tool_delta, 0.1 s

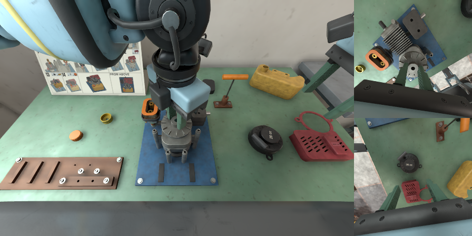R 320 212 201, 0 100 0, -3 0 100, 68. L -1 252 177, 0 100 -1, 63 0 -77, 26. Base. Head 0 54. Camera 399, 0 81 58, 100 0 0

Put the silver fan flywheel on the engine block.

R500500500 L500500512500500500474 B500500500
